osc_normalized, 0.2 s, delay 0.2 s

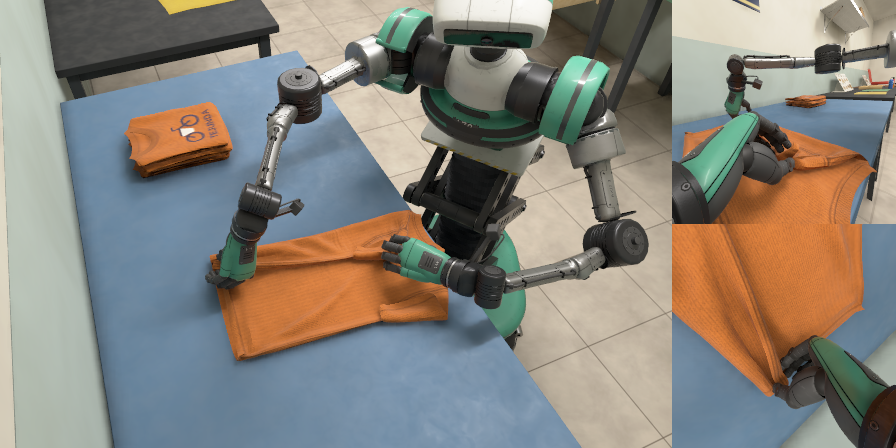R 715 -274 829, 0 -78 -63, 51 54 -67, 15, tips 15 32 124, 22 62 126, 4 63 126, -13 61 122, -29 65 110. L 486 16 840, -40 -65 -65, -41 76 -51, 15, tips 15 -34 124, 21 -63 126, 5 -64 126, -13 -63 122, -29 -64 110. Base. Camera 1213 332 1753, -57 -37 -73, -54 84 0

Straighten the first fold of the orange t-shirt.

[0.007, 0.009, 0.018, 0.000, 0.000, 0.000, 0.47, 0.000, 0.000, 0.000, 0.000, 0.000, 0.000, 0.000, -0.002, -0.006, 0.000, 0.000, 0.000, 0.000, 0.000, 0.000, 0.006, 0.010, 0.009, 0.000, 0.000, 0.000, 0.46, -0.003, -0.008, 0.002, 0.000, 0.000, 0.000, 0.003, 0.008, 0.001, 0.000, 0.000, 0.000, 0.000, 0.000, 0.000, 0.000, 0.000, 0.000]
